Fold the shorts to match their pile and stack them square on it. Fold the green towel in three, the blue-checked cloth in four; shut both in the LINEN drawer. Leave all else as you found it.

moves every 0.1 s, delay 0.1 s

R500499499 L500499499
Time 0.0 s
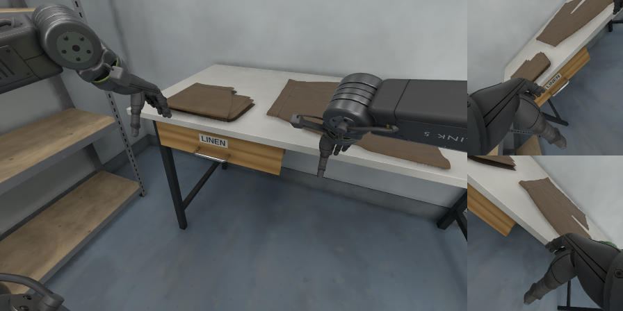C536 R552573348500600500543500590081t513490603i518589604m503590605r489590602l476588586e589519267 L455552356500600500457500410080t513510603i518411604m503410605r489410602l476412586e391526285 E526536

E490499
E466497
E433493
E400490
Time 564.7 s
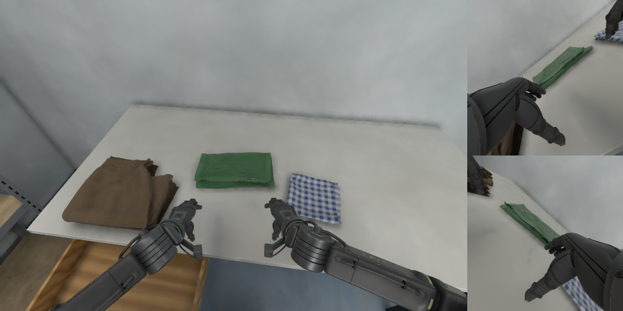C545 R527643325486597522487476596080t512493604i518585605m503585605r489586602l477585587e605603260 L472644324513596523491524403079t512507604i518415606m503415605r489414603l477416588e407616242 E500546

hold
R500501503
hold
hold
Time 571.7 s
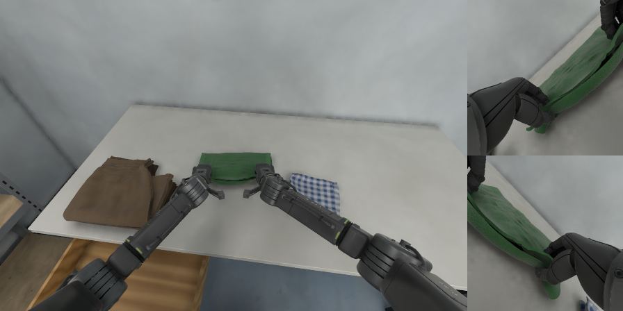C545 R522656376497594535492465593013t513527604i518553606m503553605r490549602l477550592e576607284 L475656374501594535496535407010t513472605i517449605m504448605r490454603l477452592e433616273 E500546

Rt503526488i499485494m501492497 Lt503473487i499515494m500508497r500501500
Rt504526487i499484494m501491497r500498499l500499500 Lt503473485i499516493m500508497
Lt503474486l500501500
Rm500492497l500498500 Lr500501499
Rt504525486i499483493m500491496r500497500l500498500 Li499516493m501508497r500502499
Lt503474486i499517493l499501500
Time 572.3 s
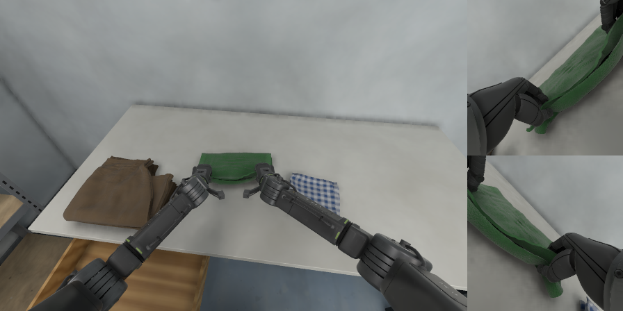C545 R522656376497594535492465593004t513534603i517551605m504551605r490548602l477549592e576607284 L475656374501593535496535407002t513466603i518451605m503451604r490455602l477453592e433616273 E500546

hold
Rl500499500 Lm500508497r500501500
Rm500491496 Ll500501500
R500498500t504525486 L500498499
R500495500m501490496 L500495500i502517493r500501500
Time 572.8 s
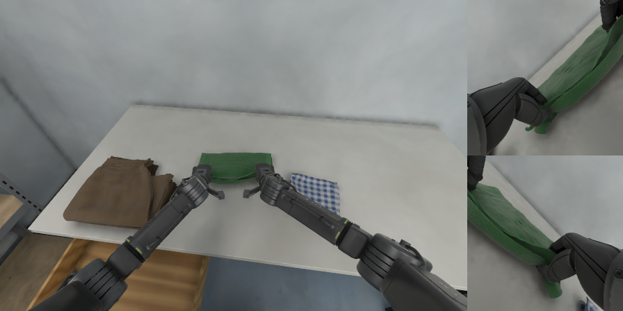C545 R522656376497594535491465593004t512534603i516551605m503550605r489547603l477546592e576607284 L475656374501594535496535407001t512466603i515452605m503452604r490456602l477455592e433616273 E500546

R500491501r500498499 L500491501
R501486501 L499486502
R500483502t504526486 L499483502t505473485m501508497
R500482502 L500482502l500501500
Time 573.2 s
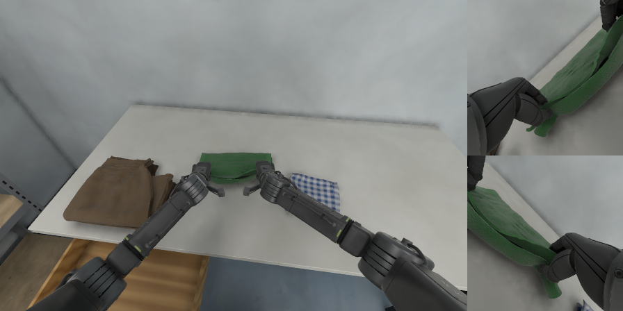C545 R522653377497594535492465593004t512534603i516551605m504550605r489546602l477546592e576606284 L475653375501594535496535407001t512466603i515452605m503452604r489457602l477455592e433616274 E500546

R500481502i501482493 L500482502
R500481503r500498500 L500482502
R500481503 L500481503
R500482503t504526486 L500481503t505472485r500501500e496493509
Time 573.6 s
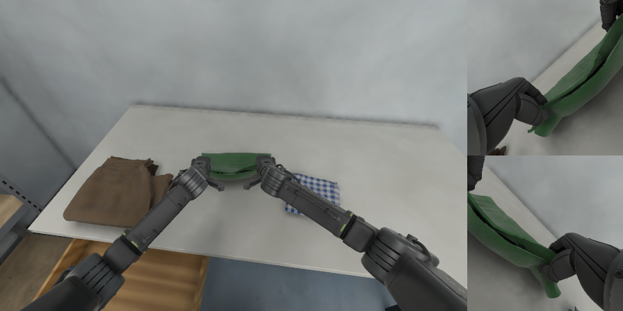C545 R522647378497594535492465593004t513534603i516551605m504550605r489545603l477546592e578605286 L475647376501594535496535407001t512466603i515452605m504452605r489457602l477456592e432615275 E500546

R500482503 L499482503499500500500
R500482503499500500500l500499500 L500482503
R500483503 L500483504i502518493
R500485503 L500485503m500509496
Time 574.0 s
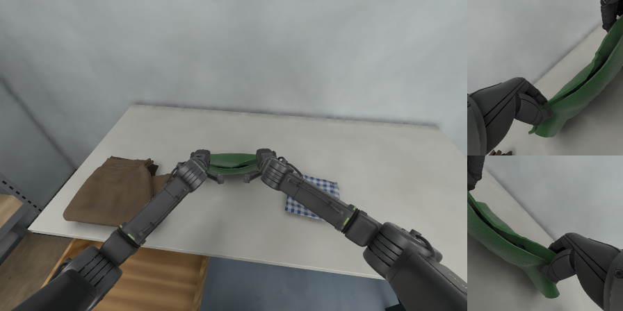C545 R522641379497594535492465593004t513534603i516551605m504550605r489545603l477546592e579602287 L475641377501594535496535406001t512466603i515452605m504452605r489457602l477456592e430612278 E500546

R500487503 L500487503
R500490502 L500490502t504471484i501518492r500501500l500501500
R500493501 L500493501
hold
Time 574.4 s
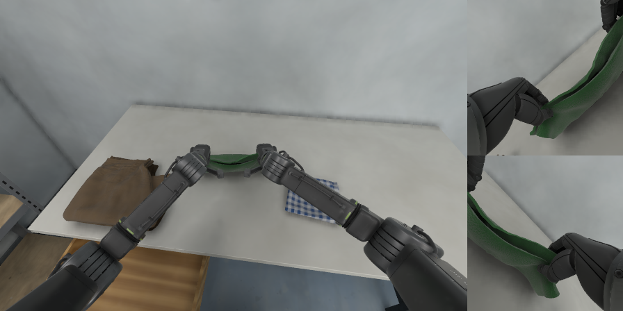C545 R522637380497594534492466594004t513534603i516551605m504550605r489545603l477545592e579601289 L475637379501594535496535406001t513467604i516453605m503452605r489457602l477456592e430611280 E500546

hold
hold
R500493503499500500500 L499494504499500500500
R500487508498500500500 L499488509498500500500
R500479512497501500500e496485515 L499479515497500500500m501509496
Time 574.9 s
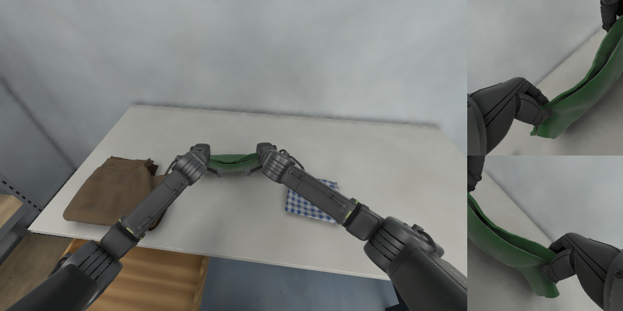C545 R522636381497594534492466594004t513534603i516551605m504550605r489545603l477545592e579600290 L475636379501594534496534406001t513466604i516453605m503452605r489458603l477457592e430610280 E500546

R500474512496501500500e496482517 L499473516496500500500
R500470510496500500500 L499470513495500500500
R500469505495500500500 L499468508496500500500r500501500
R500467498496500500500 L499467499496500500500
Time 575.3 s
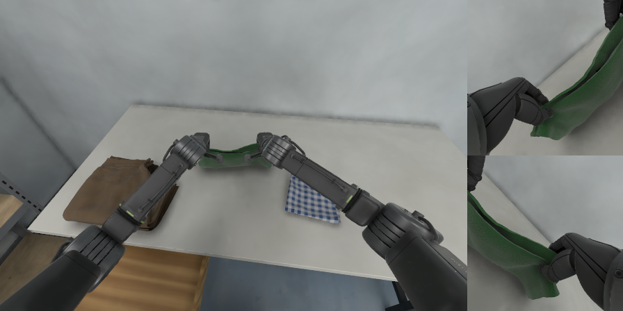C545 R522628385497595530492470595004t513534603i516551605m504550605r489545603l477545592e578595294 L475628384501595530496530405001t513467604i516453605m503453605r489458603l477457592e431605286 E500546

R500466491497500500500 L499466491497500499500
R500468483497500501500 L500469483497500499500
R500473478m500490496 L500473478498500499500
R500482474498500501500 L500482475498500499500
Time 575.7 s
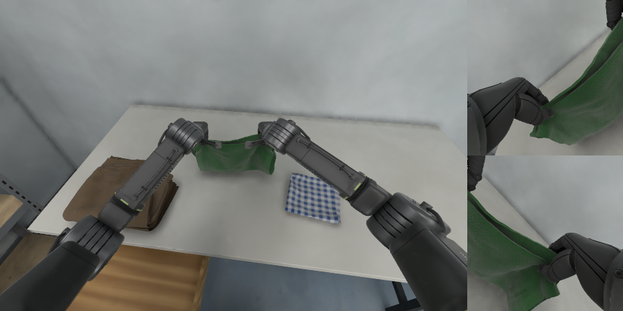C545 R522617383497597526492474596004t513534603i516551605m504550605r489545603l477545592e580590296 L475617382502597526496526403001t513467604i516453605m503453605r489458603l477457592e430602289 E500546

R500490473499499501500 L499490473
R500496470499499502500i500482493e515502491 L499496470499501499500e487507488
R500498468 L500498467e486508486
R500499464 L500498464499501498500
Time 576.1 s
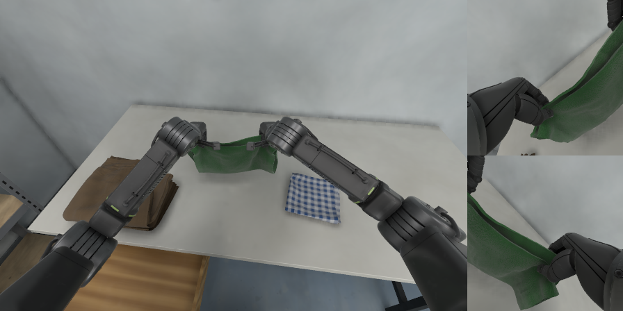C545 R522612374495597524492475597004t513534603i516551605m504550605r489544602l477545592e585591294 L475612374503597524497525403001t513467604i516453605m503453605r489458603l477457592e427604286 E500546

R500498463499499501500t504527486r500499500 L500499463
R500499462 L500499463500501498500e476499488
R500499463500499502500 L500499463e462483496
R500500464t505528485 L499499463500501499500e455471501
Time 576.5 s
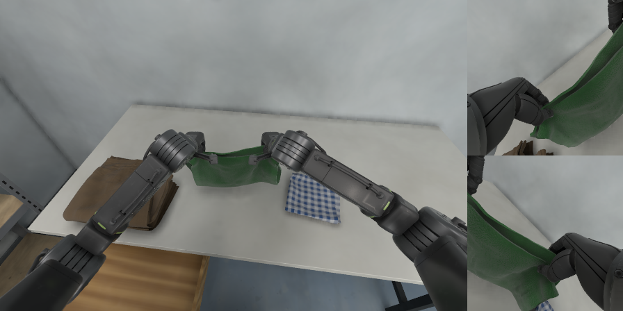C545 R522612362494597524492476597004t512534603i515551605m503549605r489544603l477545592e590592289 L475612361505597524496525403001t513467604i516453605m503453605r489458603l477457592e421607281 E500546

R500500465 L498501464499501499500e458468502
R500500465499499501500i502481492 L499501465498502498500e465469501
R500500465499499502500l500499500e516493492 L499501465e470471500
R500501465m500489495e520481497 L500501465499502498500e473472500
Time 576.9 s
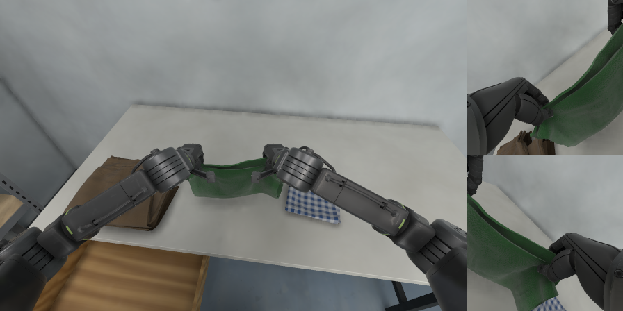C545 R523612350492597524491475596004t513534603i519551606m503550605r489544603l477545592e595594284 L475612349507597525495525403001t513467604i516453605m503453605r489458603l477457592e407597281 E500546

R500502466i492485494r500499499e522472502 L499502466e476473500
R501502469499499501500e519471504 L499502469499501498500e480475500
R501501473r501499500e516472505 L499502473499501498500e485477501
R501501479499499501500t505528485i495483492e511476505 L500502478e489481502
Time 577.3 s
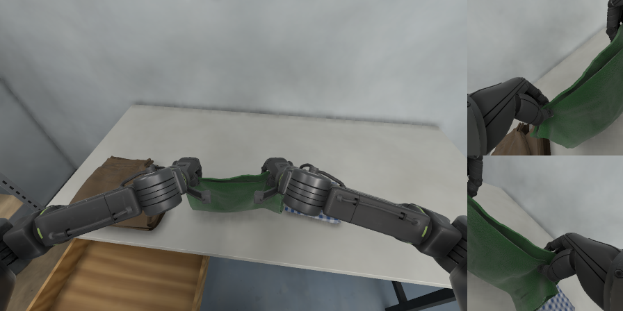C545 R523613338490597524491475596003t512534603i521549605m502550606r489543602l476544592e602587284 L475612338509597524494525403001t513467604i516453605m503453605r489458603l477457592e398588280 E500546

R500501484r500499500e507481504 L500501484e493486503
Ri499482492e504488503 L500500490e496491502
R500500495
Ri500481492
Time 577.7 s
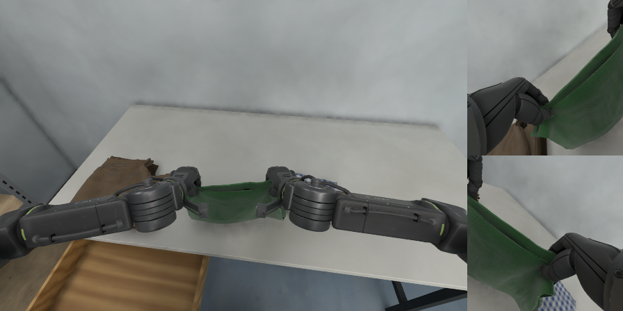C545 R523613332489597523490476597003t509534603i514550605m501550606r489543603l476544592e605580285 L475613332511597524494525403001t513467604i516453605m503453605r489458603l477457592e395582281 E500546

Rm502488495l500499500
Rt505528485i493485494
Ri492487494r500499500
hold
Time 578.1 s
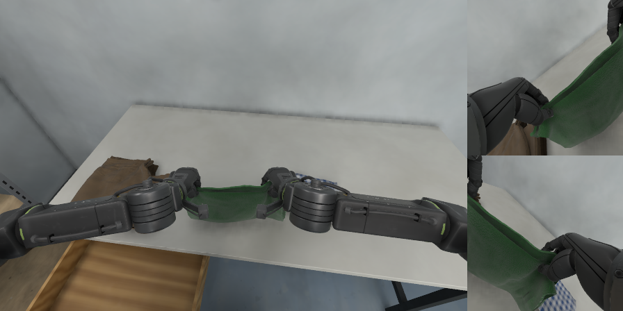C545 R523613332489597523490476597001t511535603i525545605m503551606r489543602l476544592e605580285 L475613331511597523494524403001t513467604i516453605m503453605r489458603l477457592e395582281 E500546

Ri493485493m501487494r501498500
Rt506528485
hold
Rr500499499l500499500
